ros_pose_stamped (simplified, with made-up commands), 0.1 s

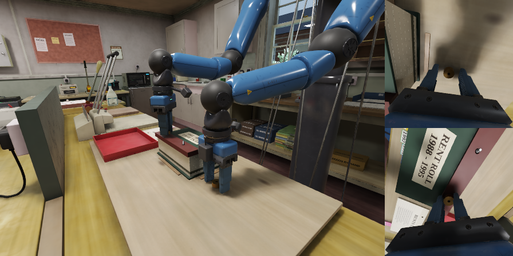R 584 -183 129, 0 0 -100, 77 64 0, 25. L 558 53 40, 0 0 -100, -1 100 0, 50. Base. Camera 829 364 321, -52 -80 -30, -83 55 -3
right_pose: {position: {x: 0.5838, y: -0.1830, z: 0.1292}, orientation: {x: 0.425, y: 0.905, z: -0.001, w: 0.000}}
right_gripper: {position: 0.0245}
left_pose: {position: {x: 0.5578, y: 0.0529, z: 0.0403}, orientation: {x: 0.007, y: -1.000, z: -0.001, w: 0.002}}
left_gripper: {position: 0.0496}
base: {forward: 0.0000, left: 0.0000, turn_left: 0.000}

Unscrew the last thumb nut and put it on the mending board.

right_pose: {position: {x: 0.5844, y: -0.1827, z: 0.1280}, orientation: {x: 0.424, y: 0.906, z: 0.000, w: 0.002}}
right_gripper: {position: 0.0184}
left_pose: {position: {x: 0.5580, y: 0.0529, z: 0.0480}, orientation: {x: 0.007, y: -1.000, z: -0.001, w: 0.001}}
base: {forward: -0.0002, left: 0.0001, turn_left: 0.001}
